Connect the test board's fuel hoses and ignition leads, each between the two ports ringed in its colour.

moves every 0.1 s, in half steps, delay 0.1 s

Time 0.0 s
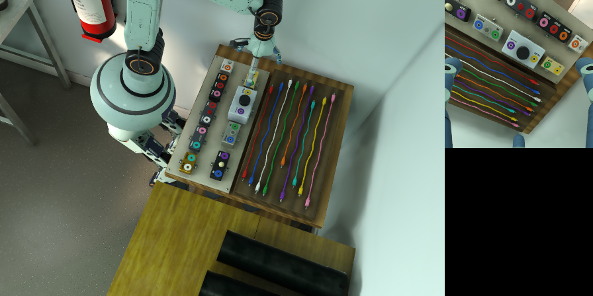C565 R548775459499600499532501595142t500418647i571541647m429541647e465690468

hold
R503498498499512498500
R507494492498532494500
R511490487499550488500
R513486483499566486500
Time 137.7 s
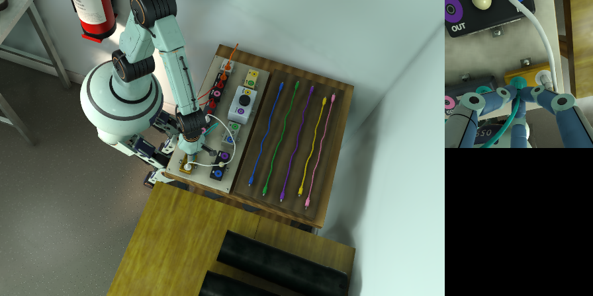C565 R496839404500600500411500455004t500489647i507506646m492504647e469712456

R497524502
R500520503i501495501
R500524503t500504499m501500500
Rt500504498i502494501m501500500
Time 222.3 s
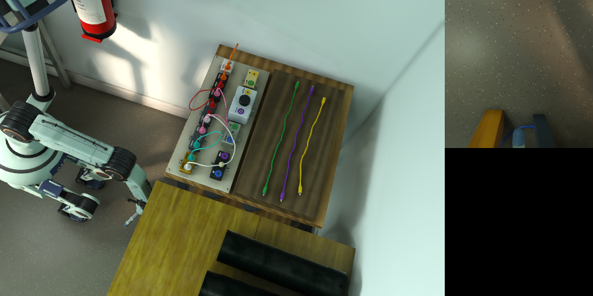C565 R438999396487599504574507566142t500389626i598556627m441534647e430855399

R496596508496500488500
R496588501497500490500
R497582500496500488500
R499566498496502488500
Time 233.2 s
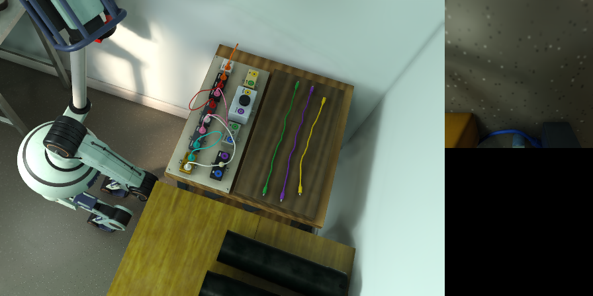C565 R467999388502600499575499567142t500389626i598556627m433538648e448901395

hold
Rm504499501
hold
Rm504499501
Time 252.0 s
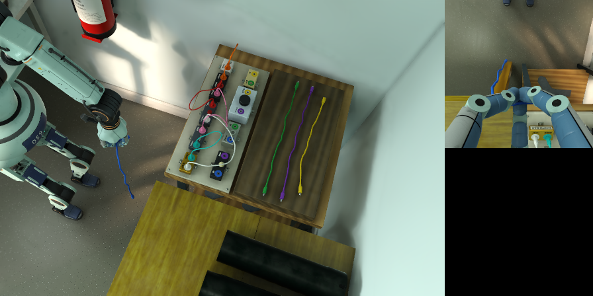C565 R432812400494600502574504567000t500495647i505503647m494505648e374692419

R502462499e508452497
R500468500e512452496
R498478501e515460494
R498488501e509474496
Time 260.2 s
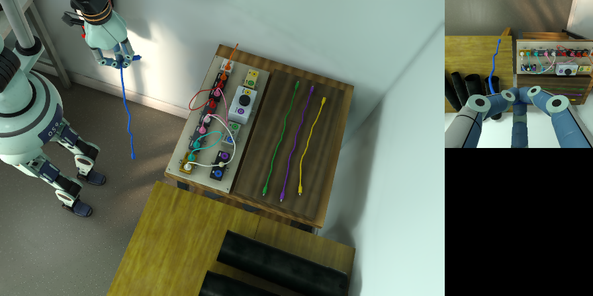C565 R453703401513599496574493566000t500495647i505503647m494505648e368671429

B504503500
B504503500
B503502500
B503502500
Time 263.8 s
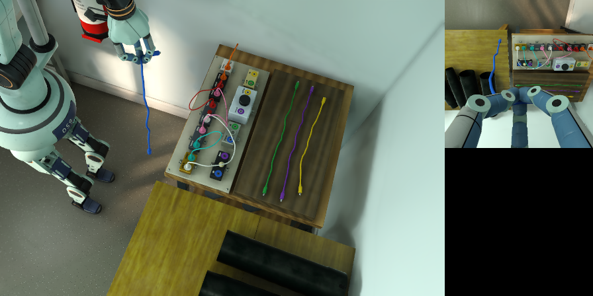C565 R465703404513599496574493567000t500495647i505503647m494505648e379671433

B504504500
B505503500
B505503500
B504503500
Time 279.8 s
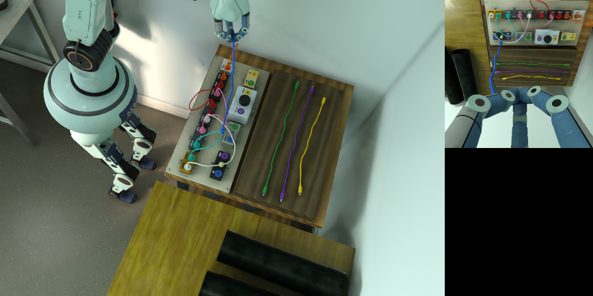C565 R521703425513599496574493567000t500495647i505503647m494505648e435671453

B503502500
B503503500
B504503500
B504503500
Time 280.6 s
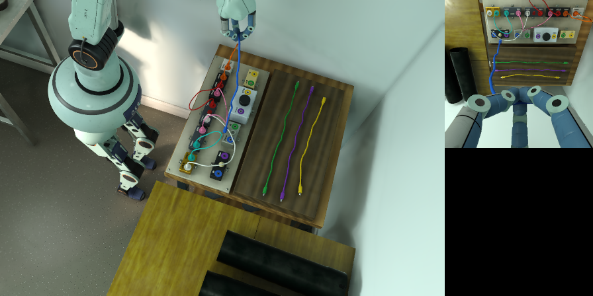C565 R525703426513599496574493567000t500495647i505503647m494505648e439671454

B504503500
B504503500
B504504500
B504504500
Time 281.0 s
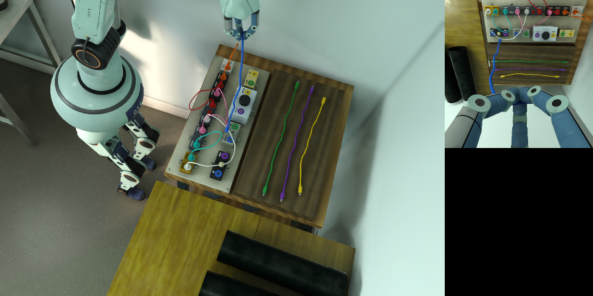C565 R527703427513599496574493567000t500495647i505503647m494505648e441671455

B505503500
B505503500
B504503500
B504503500
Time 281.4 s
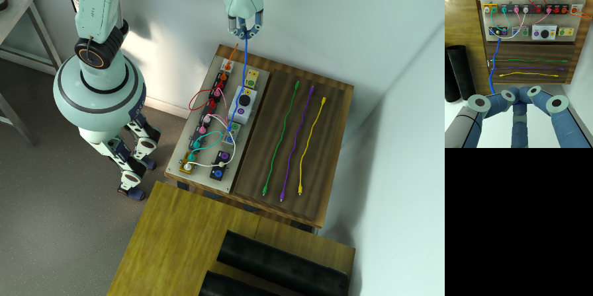C565 R529703427513599496574493567000t500495647i505503647m494505648e443671455

B504503500
B504503500
B503503500
B503503500
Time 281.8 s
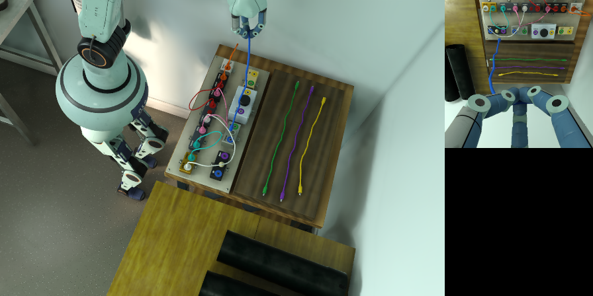C565 R531703428513599496574493567000t500495647i505503647m494505648e445671456

B503503500
B503502500
B503502500
B503502500
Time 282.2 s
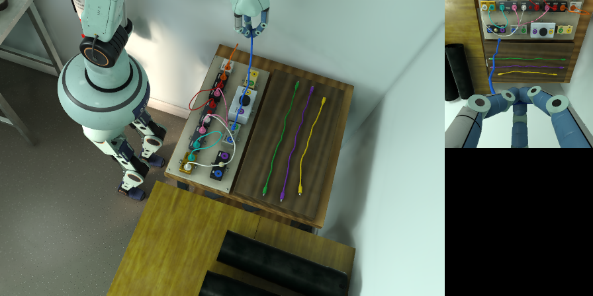C565 R533703429513599496574493567000t500495647i505503647m494505648e447671457

B503502500
hold
B502501500
B502502500
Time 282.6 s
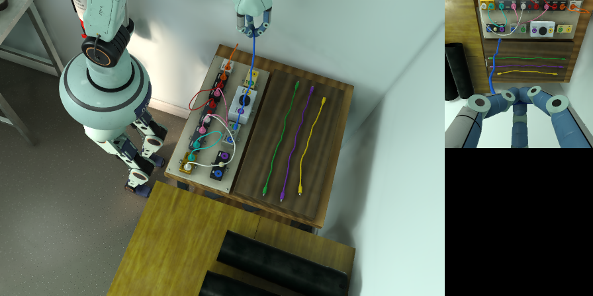C565 R534703429513599496574493567000t500495647i505503647m494505648e448671457

hold
hold
hold
hold
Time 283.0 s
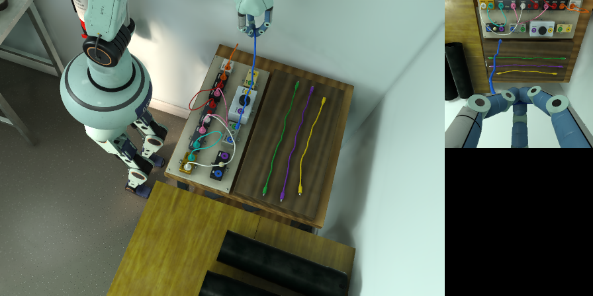C565 R535703430513599496574493567000t500495647i505503647m494505648e449671458

B501500501
hold
B501501500
hold
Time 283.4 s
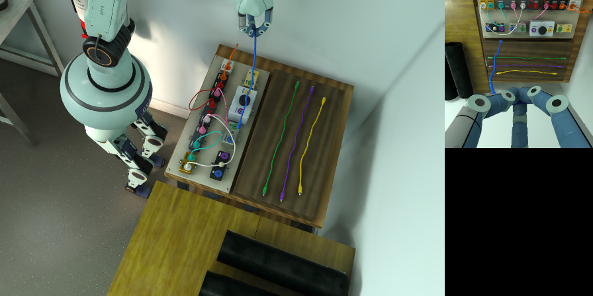C565 R535703430513599496574493567000t500495647i505503647m494505648e449671458

B501501500
B502501500
B502502500
B502502500
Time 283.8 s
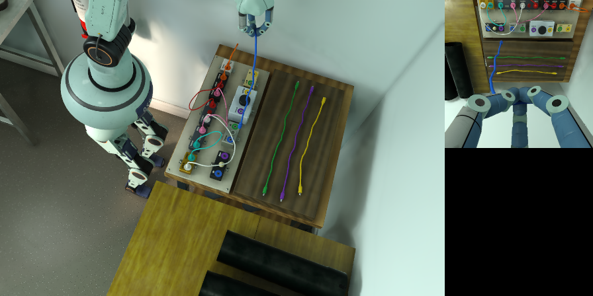C565 R535703430513599496574493567000t500495647i505503647m494505648e450671458

B502502500
B503502500
B503502500
B503502500
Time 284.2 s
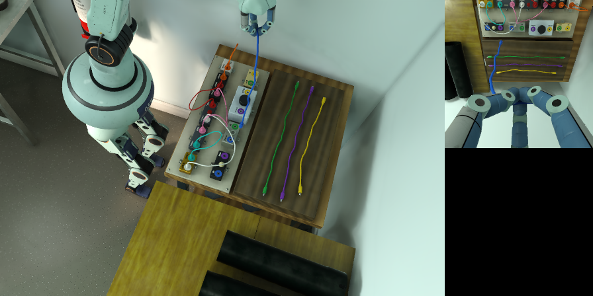C565 R537703431513599496574493567000t500495647i505503647m494505648e451671458

B503502500
B503503500
B504503500
B504503500
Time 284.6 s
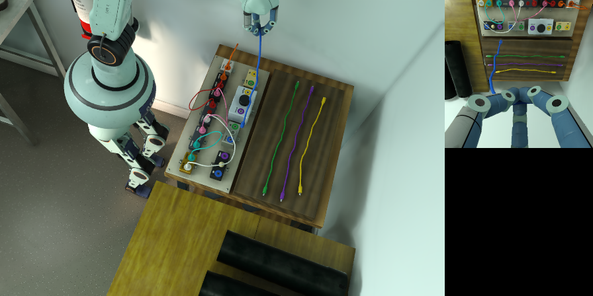C565 R538703431513599496574493567000t500495647i505503647m494505648e452671459

B504503500
B504503500
B504503500
B504503500
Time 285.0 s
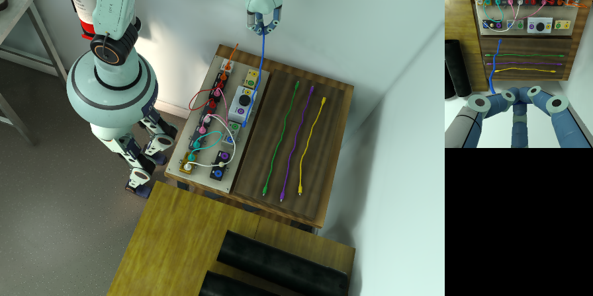C565 R540703432513599496574493567000t500495647i505503647m494505648e455671460

B504503500
B504504500
B505504500
B505503500
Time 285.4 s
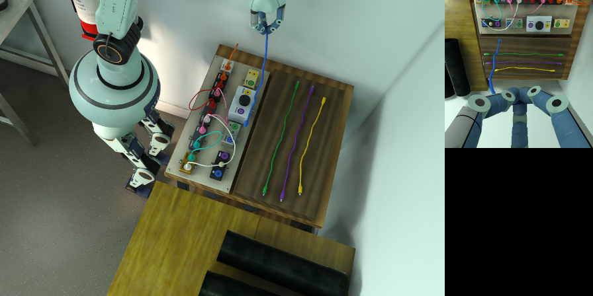C565 R543703433513599496574493567000t500495647i505503647m494505648e457671460

B504503500
B504503500
B504503500
B504503500
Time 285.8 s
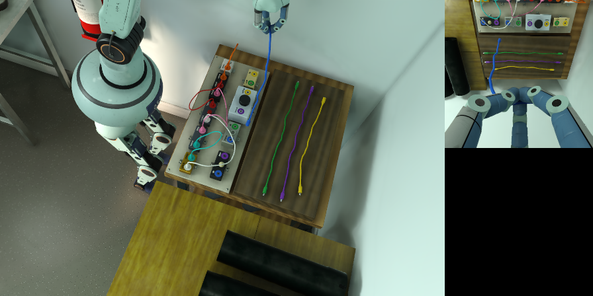C565 R545703433513599496574493567000t500495647i505503647m494505648e459671461

B504503500
B504503500
B503503500
B503503500
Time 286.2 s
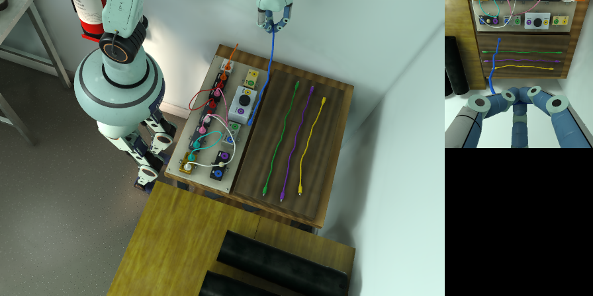C565 R547703434513599496574493567000t500495647i505503647m494505648e461671462

B503503500
B503502500
B503502500
B503502500
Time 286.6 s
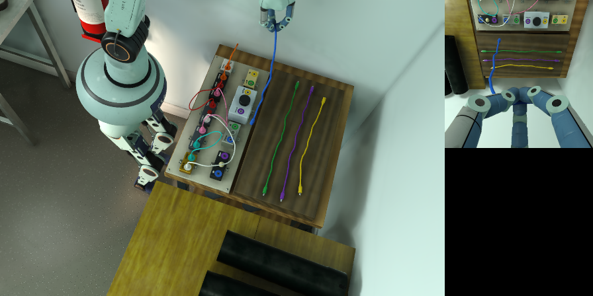C565 R549703435513599496574493567000t500495647i505503647m494505648e463671463

hold
B502501500
B502501500
B502501500
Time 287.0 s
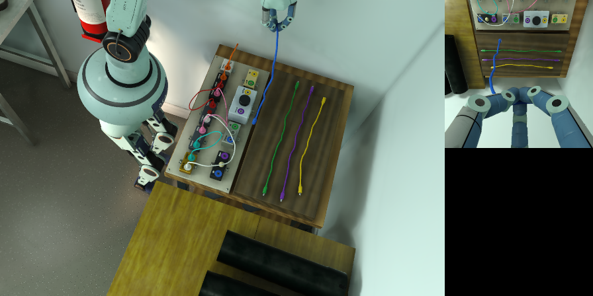C565 R549703435513599496574493567000t500495647i505503647m494505648e464671463

B501501500
hold
hold
hold
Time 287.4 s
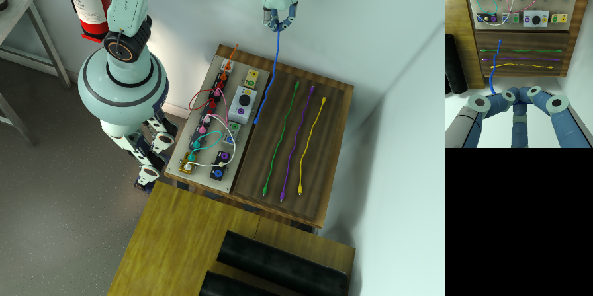C565 R550703435513599496574493567000t500495647i505503647m494505648e464671463

B501501500
hold
B501501500
B502501500
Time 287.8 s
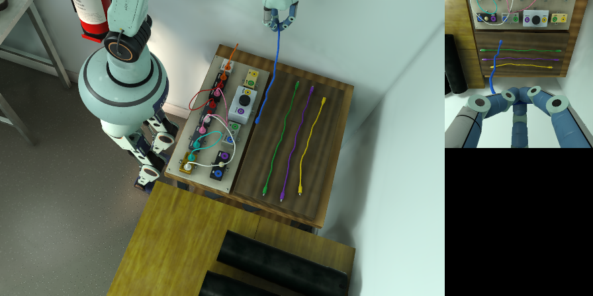C565 R551703436513599496574493567000t500495647i505503647m494505648e465671463

B502502500
B502502500
B503502500
B504502500
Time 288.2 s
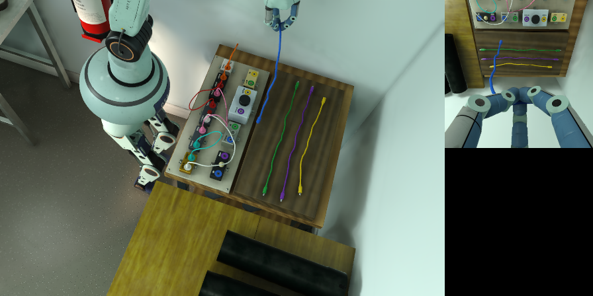C565 R552703436513599496574493567000t500495647i505503647m494505648e466671464

B504503500
B503503500
B504503500
B504503500
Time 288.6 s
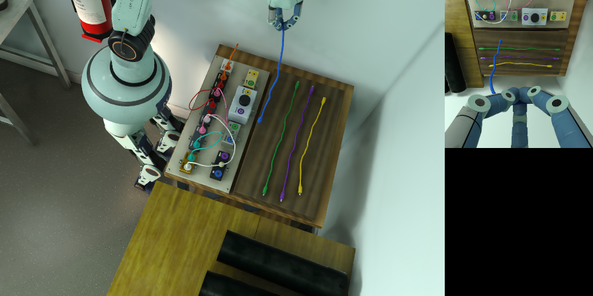C565 R553703437513599496574493567000t500495647i505503647m494505648e467671464

B504503500
B504503500
B504503501
B504504501
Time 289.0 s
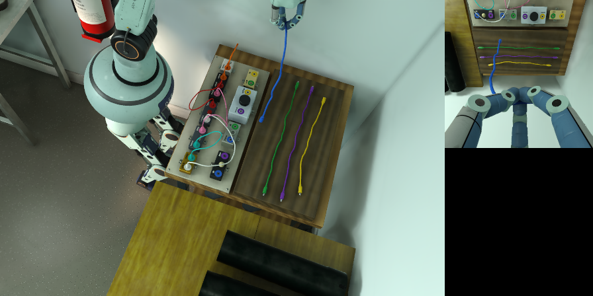C565 R556703437513599496574493567000t500495647i505503647m494505648e470671465

B504503500
B504503499
B504503500
B503502500
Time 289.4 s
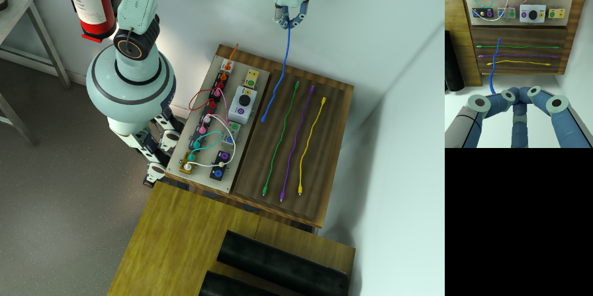C565 R558703438513599496574493567000t500495647i505503647m494505648e472671466

B502502500
B502502500
B502502500
B502501500
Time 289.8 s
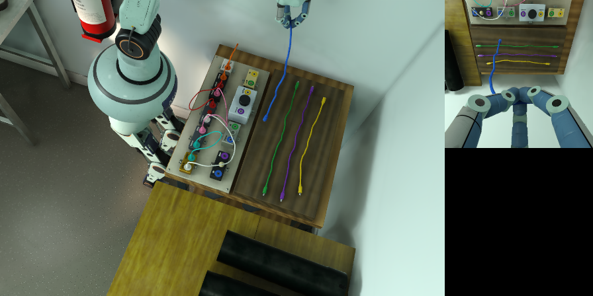C565 R559703439513599496574493567000t500495647i505503647m494505648e473671466

hold
hold
hold
hold
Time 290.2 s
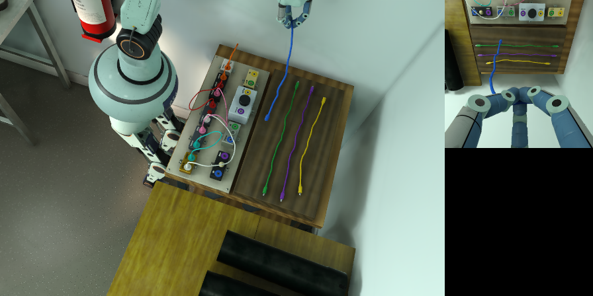C565 R559703439513599496574493567000t500495647i505503647m494505648e474671466

hold
hold
hold
hold
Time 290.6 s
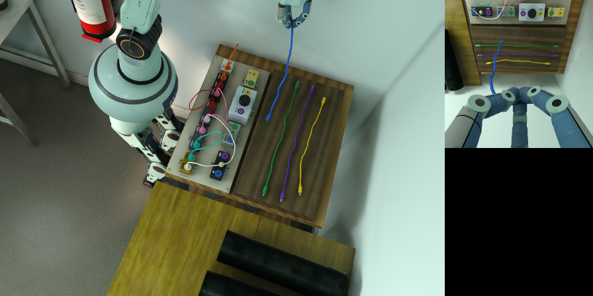C565 R559703439513599496574493567000t500495647i505503647m494505648e474671466

hold
hold
hold
hold
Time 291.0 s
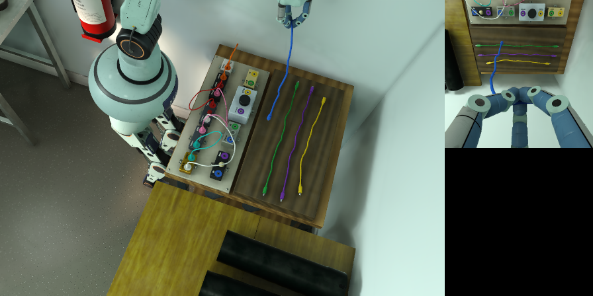C565 R559703439513599496574493567000t500495647i505503647m494505648e474671466

hold
hold
hold
hold
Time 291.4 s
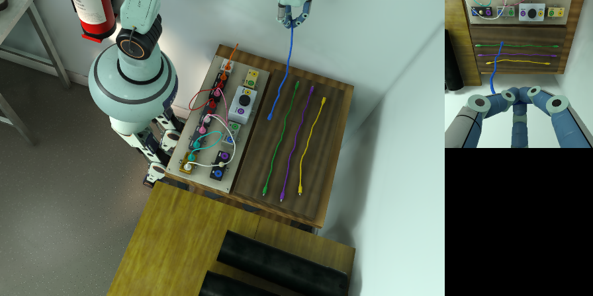C565 R559703439513599496574493567000t500495647i505503647m494505648e474671466

hold
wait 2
R507504492
R517508485499500498500
R530516473499500496500
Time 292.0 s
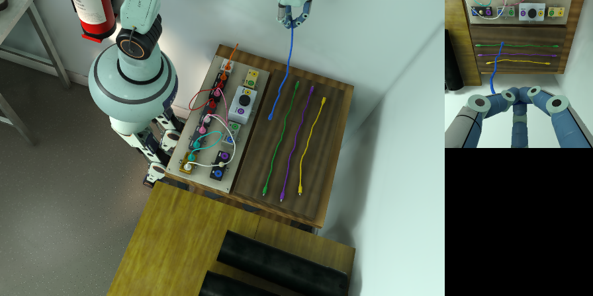C565 R560703438513599496574493567000t500495647i505503647m494505648e474671466

R540520466498500494500
R545522460496498495500
R545522460496498495500
R545524460498500494500
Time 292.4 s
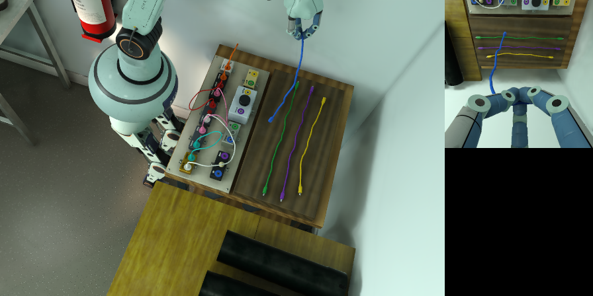C565 R568707431516599495573492567000t500495647i505503647m494505648e480673463

R545522460498500494500
R543522461498500494500
R543522461498500494500
R543522461496500495500
